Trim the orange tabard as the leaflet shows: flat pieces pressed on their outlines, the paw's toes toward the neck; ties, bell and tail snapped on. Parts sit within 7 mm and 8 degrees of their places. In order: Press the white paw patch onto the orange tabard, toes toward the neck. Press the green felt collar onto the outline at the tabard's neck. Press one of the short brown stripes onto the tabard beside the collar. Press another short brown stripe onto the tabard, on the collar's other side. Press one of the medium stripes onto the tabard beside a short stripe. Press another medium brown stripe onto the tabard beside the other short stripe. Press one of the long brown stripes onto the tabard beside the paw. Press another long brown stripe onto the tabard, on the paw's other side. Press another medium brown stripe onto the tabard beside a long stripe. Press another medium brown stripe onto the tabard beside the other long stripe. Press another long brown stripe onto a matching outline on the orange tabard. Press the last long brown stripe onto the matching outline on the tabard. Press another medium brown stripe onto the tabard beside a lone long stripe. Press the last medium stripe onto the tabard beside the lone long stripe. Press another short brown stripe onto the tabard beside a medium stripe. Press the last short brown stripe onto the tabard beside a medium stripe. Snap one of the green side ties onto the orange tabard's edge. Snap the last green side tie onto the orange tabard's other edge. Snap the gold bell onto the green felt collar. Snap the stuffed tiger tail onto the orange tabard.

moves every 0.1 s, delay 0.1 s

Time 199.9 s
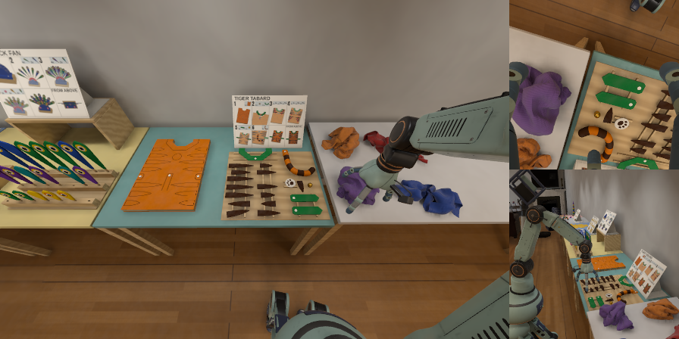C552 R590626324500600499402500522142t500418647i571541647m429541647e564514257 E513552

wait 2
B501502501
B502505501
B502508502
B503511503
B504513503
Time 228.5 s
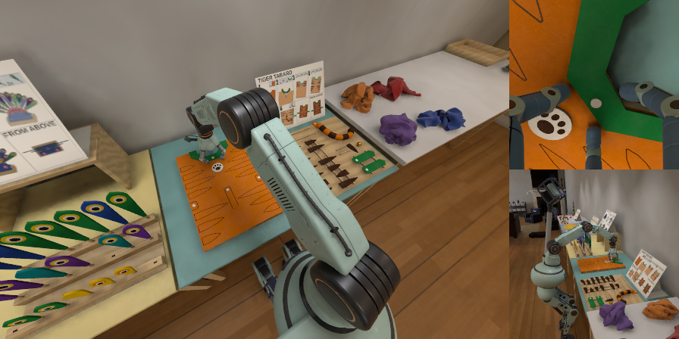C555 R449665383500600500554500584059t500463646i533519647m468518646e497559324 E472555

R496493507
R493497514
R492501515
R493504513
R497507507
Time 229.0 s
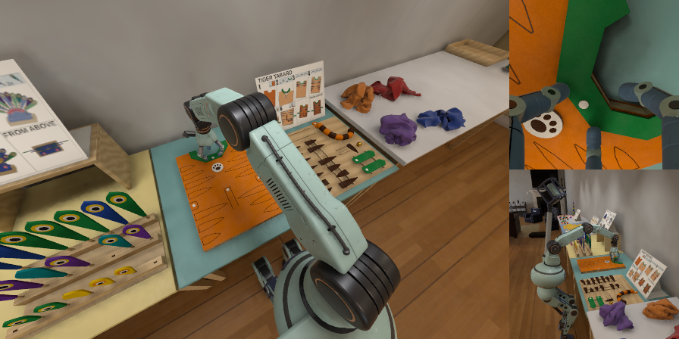C555 R447663388500600500554500584060t500462647i533519647m467519646e495565326 E472555

R499509502
R500507500
Rm500500501
hold
hold
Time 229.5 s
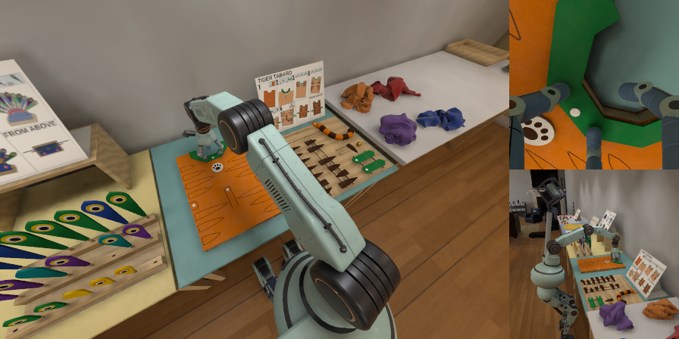C555 R446664390500600500554500584060t500462647i533519647m467519646e495567327 E472555

R500496500
R504487501t500506500i495497500m505498501
R520480503501501501500t500504500i498499500m502499500
R537481505501503500500t500506498i494496498m506497498
R547487508500504500500t500505500i496497500m504498500
R551495509499505500500t500505500m504498500
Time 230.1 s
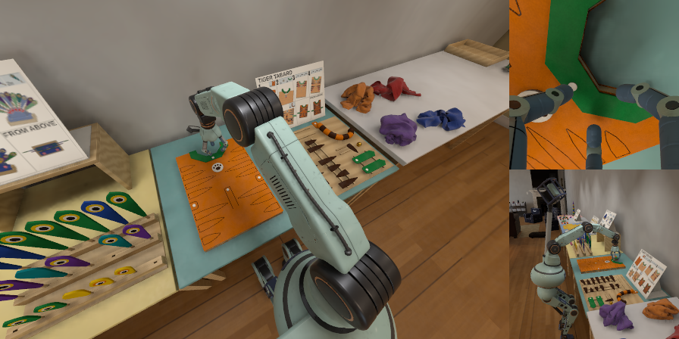C555 R455658391500600501556499583052t500467646i529517646m470517646e500558326 E472555

R553499510500506500500i497498501
R553500509500507500500t500503500i496498500m504498500
R552500508500507499500t500503499i496498499m503498499
R552500509500506499500t500501500i498499500m502499500
R552500509500506499500t500502499i496498499m503498499
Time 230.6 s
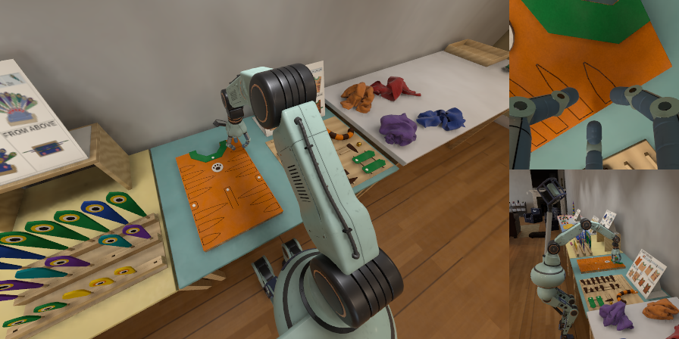C555 R483656396500600500565500576039t500473646i524514646m476514646e514548327 E472555

R552500509500507500500t500499500i501500500m499501500
R551500509500506500500t500503499i496498498m503498499
R552500509500506499500t500499501i501501501m500500501
R552500509500506499500m500500501
R552500509500507500500i502501501
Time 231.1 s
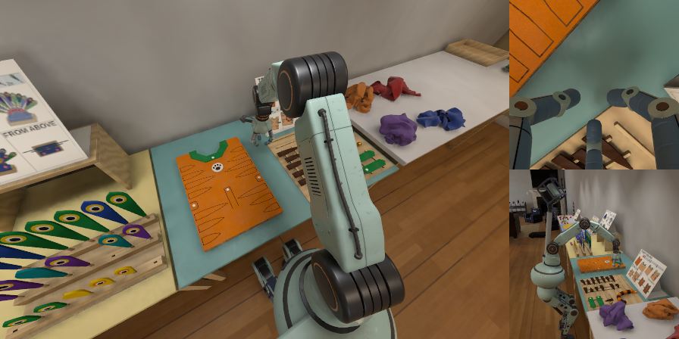C555 R514656401500600501574500567035t500474646i522513646m478513646e529544330 E472555

R552500509500507500500
R552501509500506499500
R553500509500506499500
R552500509500506499500
R552500509500506500500
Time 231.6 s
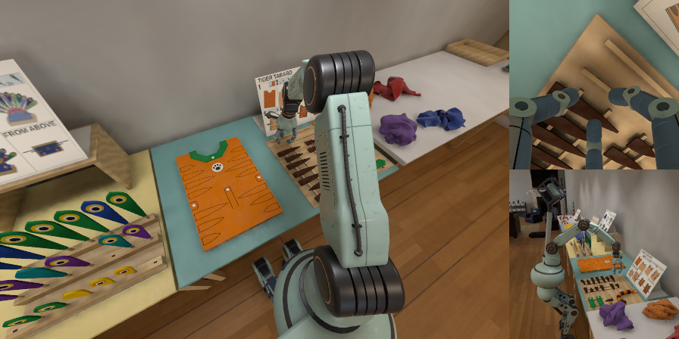C555 R543656406500600500582500557037t500473647i523513647m477513646e542546333 E472555

R552501509500506500500
R550503509500507499500
R546507508500506499500
R536510506500504500500
R524510504500503500500
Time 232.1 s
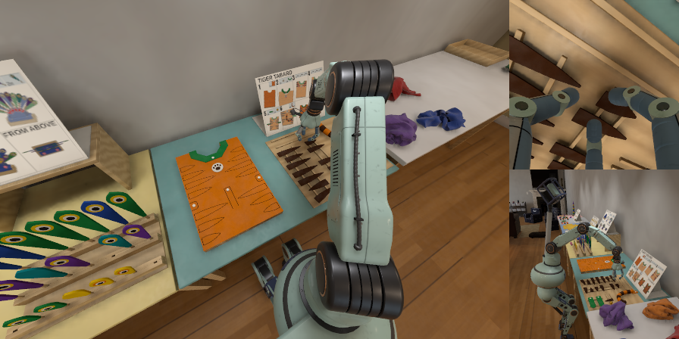C555 R567658411500600500587500548037t500473647i523513647m477513646e553551337 E472555

R512506502
hold
hold
R499510501500501499500
R500519501
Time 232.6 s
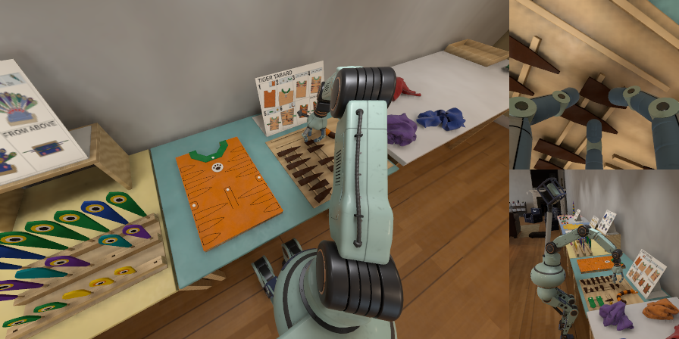C555 R574660412500600500589500546037t500473647i523513647m477513646e556554338 E472555

R500519501500501500500
R500514500
R500510500
R500507500
hold
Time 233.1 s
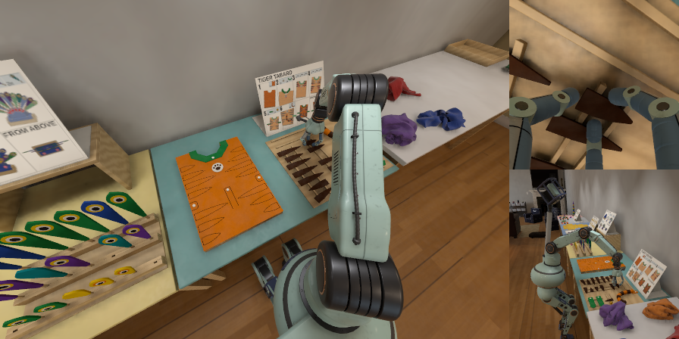C555 R574669412500600500589500545037t500473647i523513647m477513646e557559341 E472555

hold
Rt500505500i496498500m504498500
hold
Rt500505500i496498500m504497500
Rt500501499i498499499m502499499
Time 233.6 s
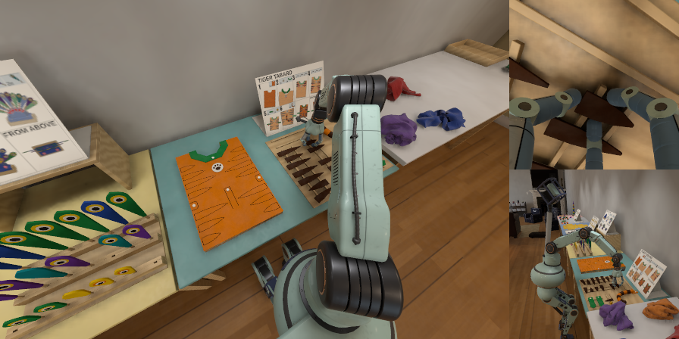C555 R574669412500600500589500545032t500477647i521512647m479512647e557559341 E472555

Rt500503498i496497498m504497498
hold
Ri496498498m504498498
hold
hold
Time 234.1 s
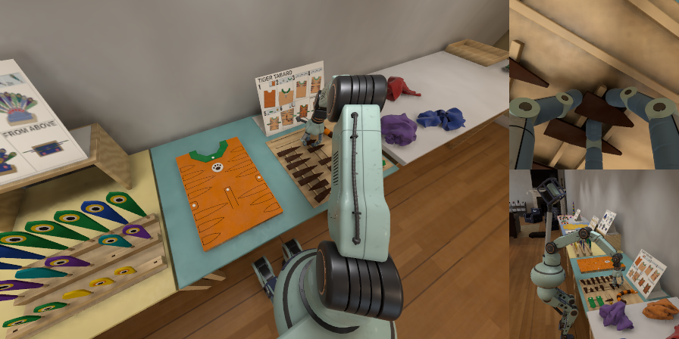C555 R574669412500600500589500545030t500477646i520511646m480512646e557559341 E472555

R499490500
R496480499
R484473495
R471472491
R459479488
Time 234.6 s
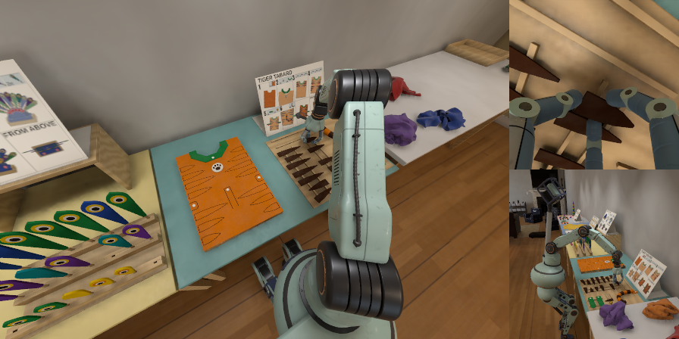C555 R569661411500600500589500545030t500477646i520511646m480512646e553551336 E472555

R452490486
R449497486
R449499486
R449500485
R449500485
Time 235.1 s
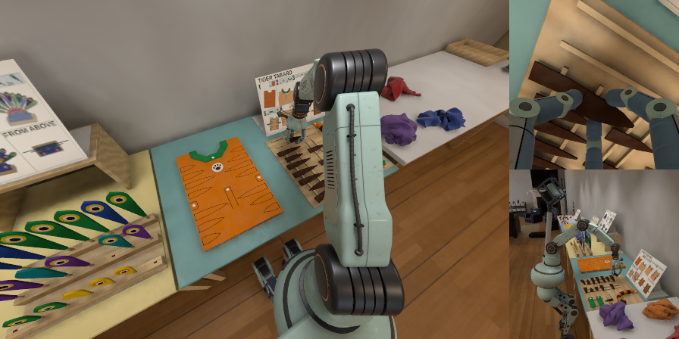C555 R543656403501600500589499545030t500477646i520511646m480512646e539543331 E472555

R448500485
R447500486
R449500486
R450500485
R449500485
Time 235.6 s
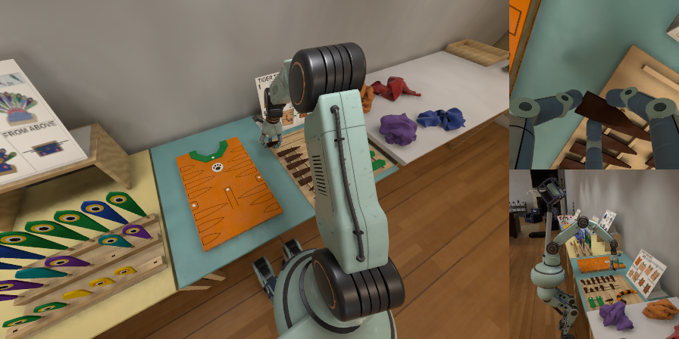C555 R517656396501600500589499545030t500477646i520511646m480512646e529541327 E472555

R448500485
R448500485
R448500485
R449500486
R450500486
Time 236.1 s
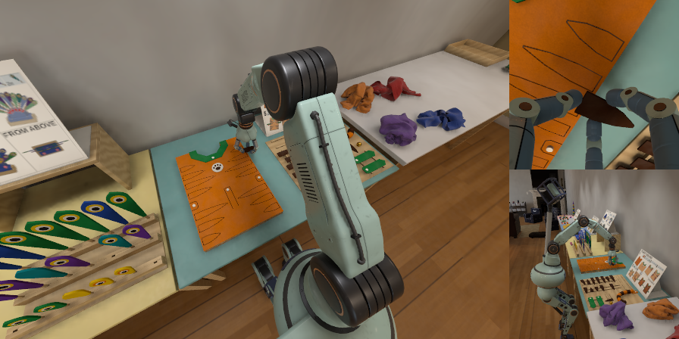C555 R489656387501600500589499545030t500477646i520511646m480512646e517541323 E472555

R449500485
R448500485
R449500486
R449500485
R449500485
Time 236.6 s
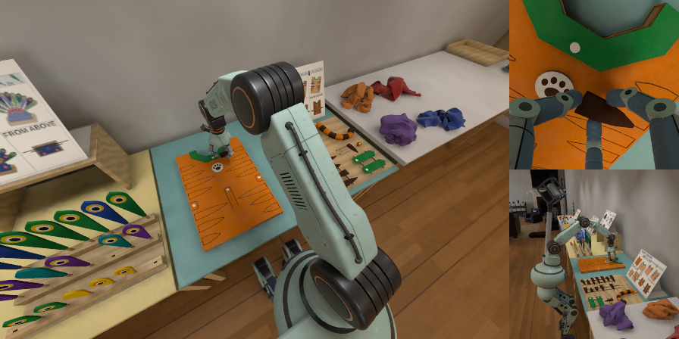C555 R461656380501600500589499545030t500477646i520511646m480512646e504546320 E472555

R449500485
R448500485
R448501486
R450504486
R454507487
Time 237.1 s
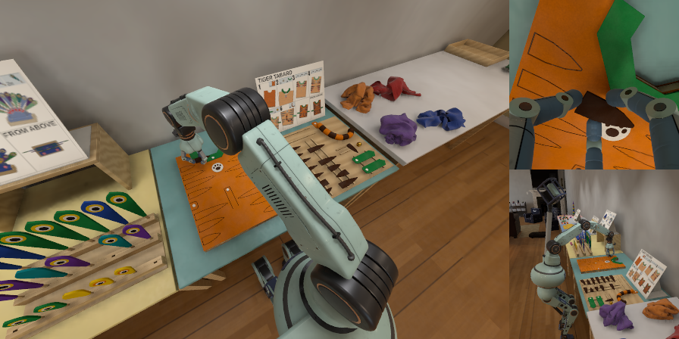C555 R433656371501600501589499545030t500477646i520511646m480512646e490557316 E472555

R465510490
R476510493
R488506497
hold
R501501500500500501500
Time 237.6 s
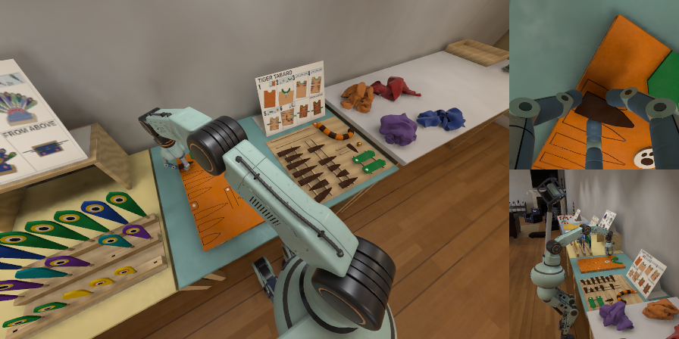C555 R417661367501600501590499545030t500477646i520511646m480512646e481570314 E472555

hold
R500500500
R500501500t500502500m505499499
R499506501
R499510501
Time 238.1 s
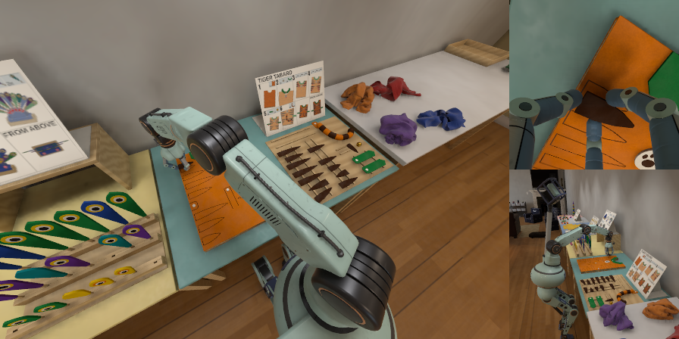C555 R417661367500600501590500545031t500477646i520511646m480512646e481570314 E472555

R499510501
R500507501i497499499m503499499
R500504500t500501500i499500500m501499500
Rt500499500i501501500m499501500
Rt500497500i502501500m497502500
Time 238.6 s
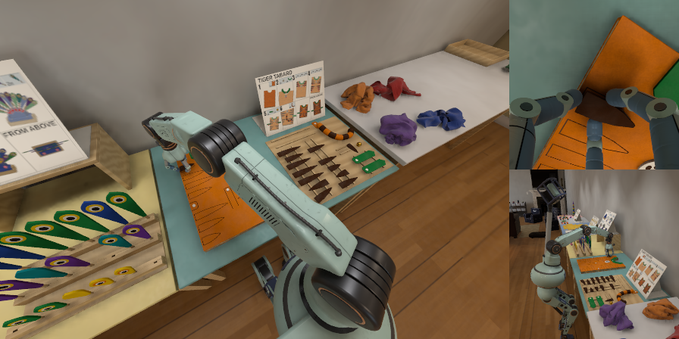C555 R416665367500600500590500545031t500477647i521512646m480512647e480573315 E472555

hold
hold
R500499500
R500495500
R501491499t500499500
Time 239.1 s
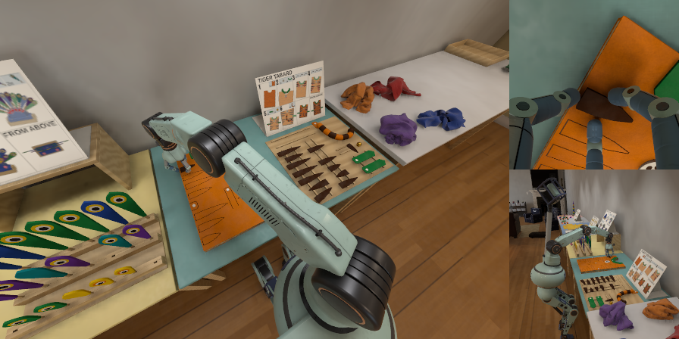C555 R416665367500600501589500545037t500474647i522513646m477514647e480573315 E472555

R503493494m500499500
R505497488
R505501487i501501500
R504503490
R502507494
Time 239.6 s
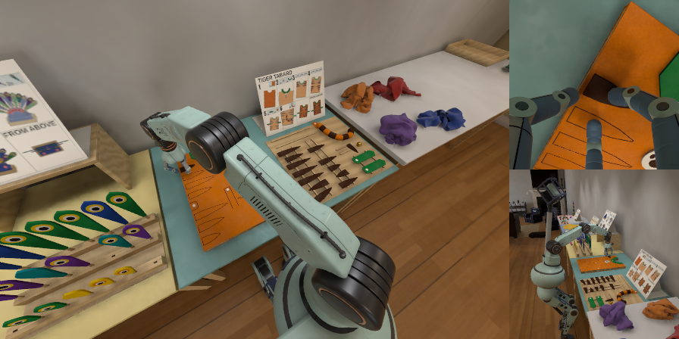C555 R418663362500600501589500545037t500473647i523513646m477513647e482565313 E472555

R501509498
R500507500
hold
Ri501500502
hold
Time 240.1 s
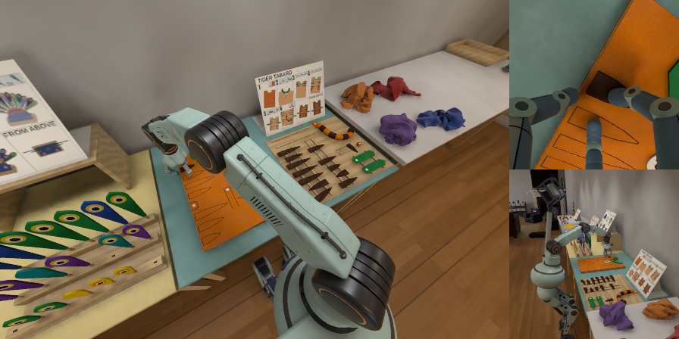C555 R418665362500600501590500545037t500473647i522513645m477513647e481565313 E472555

R501503499
R501495499i502501502
R505486499499501500500
R521480500499502500500
R539481500499504500500i499500500
R549488501499506500500i499500499
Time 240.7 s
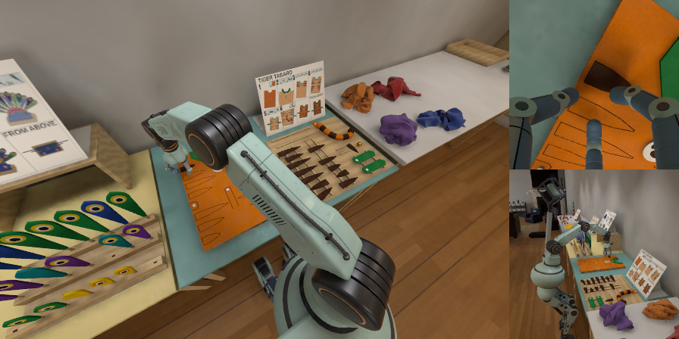C555 R423660361500600501590500543038t500473647i524514647m477513647e485559312 E472555

R552496500500508500500
R553499500500509499500
R554499500500509499500
R554500501499508499500
R553501501499508499500
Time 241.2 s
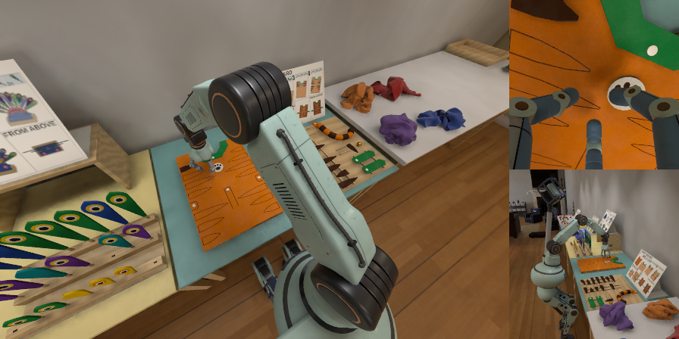C555 R451656362499600501595500530038t500473647i523514646m477513647e500541312 E472555

R554500501500509499500
R554500500500509500500
R554500500500509500500
R553500501500509499500
R554500501500509499500
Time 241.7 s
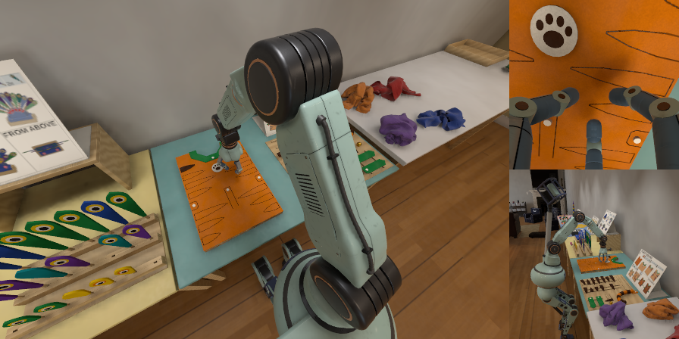C555 R480656362499600501599501514038t500473647i523514646m477513647e514531311 E472555

R553500500500508499500
R555500500500508499500
R554500500499509499500
R553500501500509499500
R553501501500508499500
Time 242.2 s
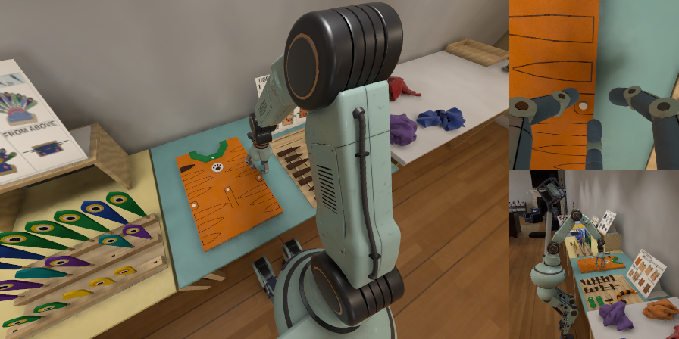C555 R509656362499600500600501497038t500473647i523514646m477513647e526525310 E472555

R553500501500508499500
R553500501500509499500
R553500501500509499500
R553500500500508499500
R553500500500508499500
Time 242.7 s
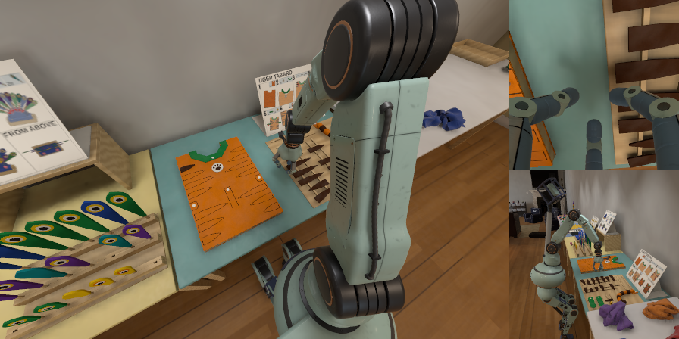C555 R538656363500600500598500481038t500473647i523514646m477513647e538523311 E472555

R555501500500509500500
R555501501500509500500
R554500501500509499500
R554500500500509499500
R553500500500508499500
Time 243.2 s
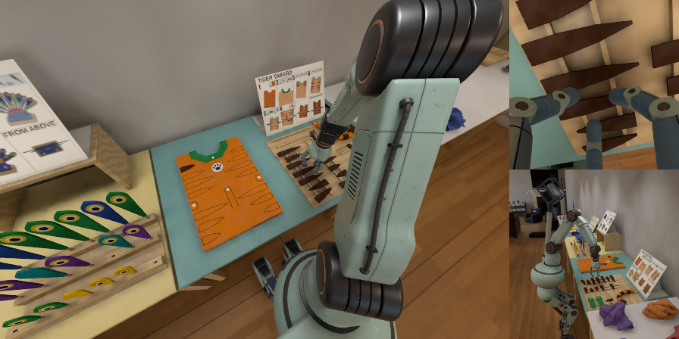C555 R568656363499600500594501465038t500473647i523514646m477513647e550524313 E472555

R553500501500508499500
R553501501500509499500
R552503500500509499500
R549507500500508499500
R537510500500506499500
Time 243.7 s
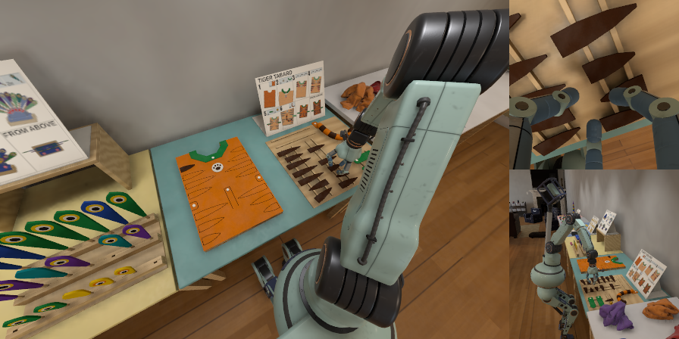C555 R597657363499600500587501450038t500473647i523514646m477513647e565528316 E472555

R524511500500504499500
R512507500
hold
hold
hold
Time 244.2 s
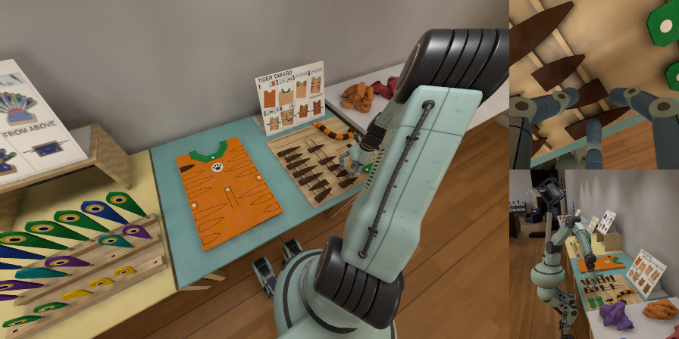C555 R608661363500600500583500445038t500473647i523514646m477513647e572533318 E472555

R499508501
R499516501500499500500
R499517501
R499513501
R500510500
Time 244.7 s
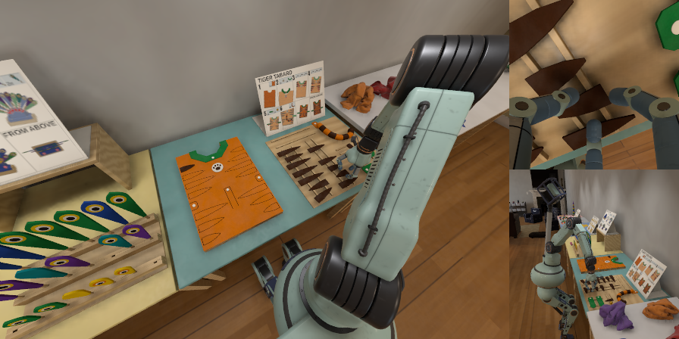C555 R608666364500600500584500446038t500473647i523514646m477513647e573536321 E472555

R500506500
R500503500
hold
hold
Rt500506500i496497500m505498500
hold
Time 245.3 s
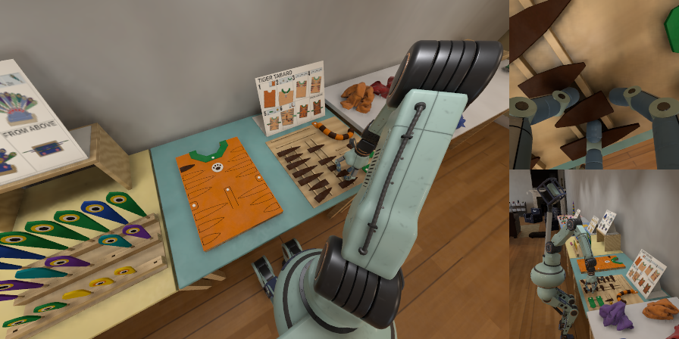C555 R608669364500600501584500446038t500473647i523514646m477513647e573537322 E472555

Rt500506500i496497500m505497500
Rt500502499i498499499m502498499
Rt500504498i496498498m505496498
hold
hold
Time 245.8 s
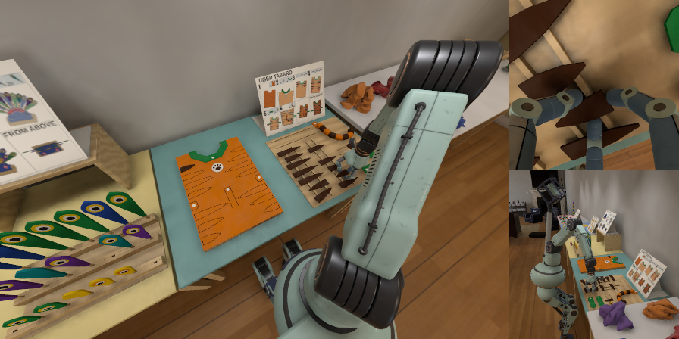C555 R608669364500600501584500446031t500477647i520512647m480512647e573537322 E472555

Rm504497498
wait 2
R500490500
R496480501
R483473504
R468472509
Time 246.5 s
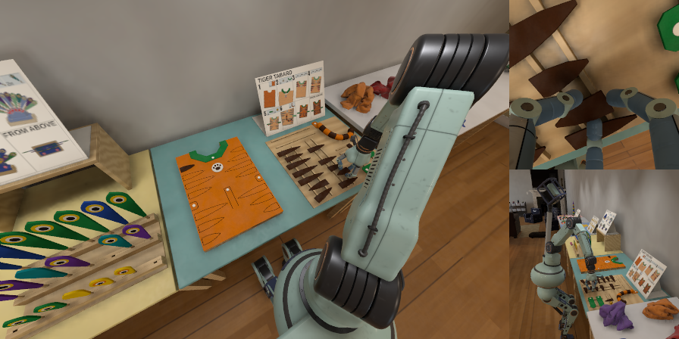C555 R606663364500600501584500446030t500477647i520512646m480512647e572535320 E472555

R457480513
R450491514
R448498515
R448500516
R447500515
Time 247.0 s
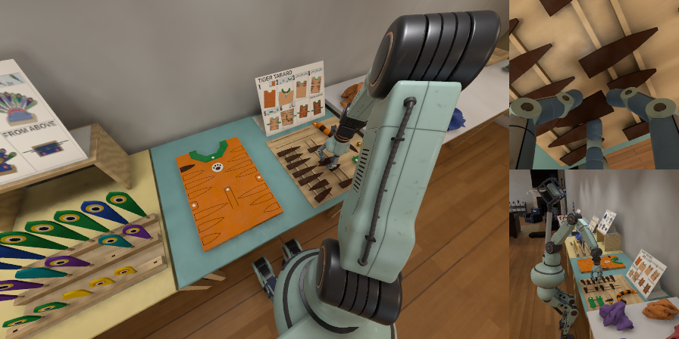C555 R582656371501600500584500446030t500477647i520512646m480512647e558529317 E472555

R448500515
R448500515
R447500515
R448500515
R449500516500499501500
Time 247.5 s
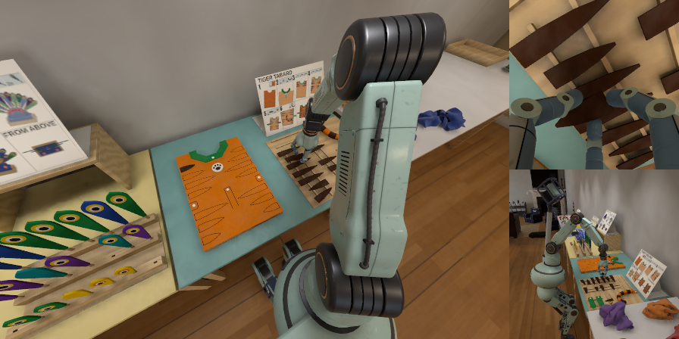C555 R550656380501600500584499446030t500477647i520512646m480512647e543530320 E472555

R448500515
R447500515500500501500
R447500515
R448500515
R448500515
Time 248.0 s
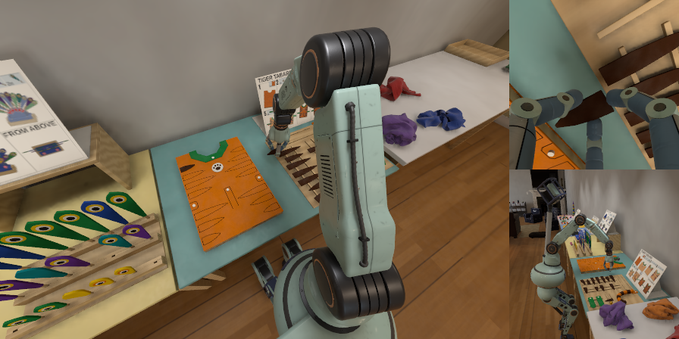C555 R524656388501600500584499446030t500477647i520512646m480512647e533535323 E472555

R448500515
R448500515
R448500515
R449503515
R453506514
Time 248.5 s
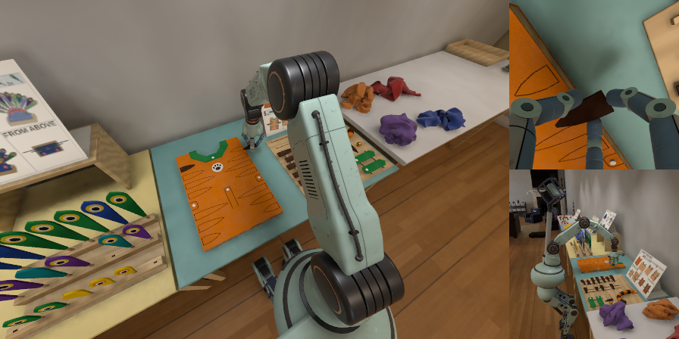C555 R493657397501600500584499446030t500477647i520512646m480512647e519546328 E472555

R463509511
R476510507500499501500
R488507504
hold
hold
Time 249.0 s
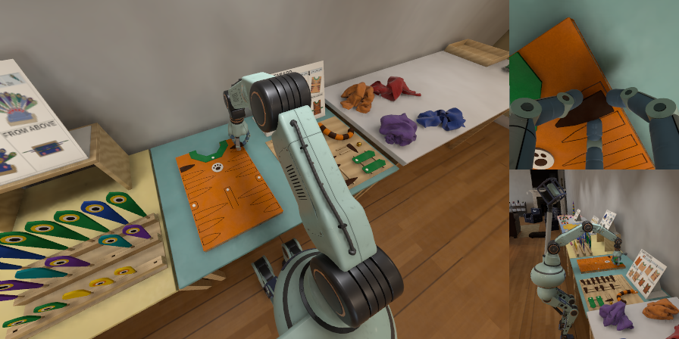C555 R481661400500600500585500447030t500477647i520512646m480512647e513555331 E472555

hold
hold
R500506499500501500500
R500511499500502500500
R500511499500502500500
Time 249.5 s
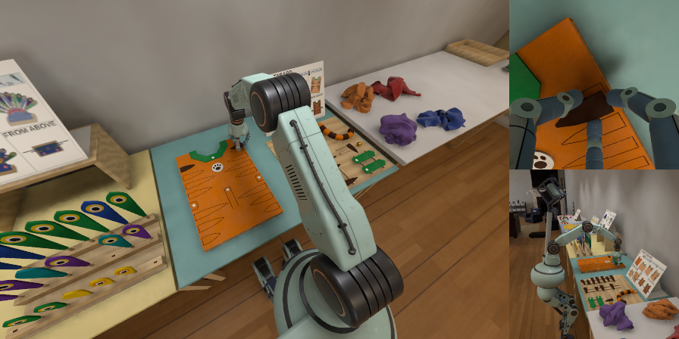C555 R481662400500600500584500446030t500477647i520512646m480512647e513555331 E472555

R500508500t500503499i498499499m503497498
R500504500t500501500i499500500m501499500
Rt500499500i501500500m499501500
Rt500497500i503501500m497502500
Rt500497500i503502500
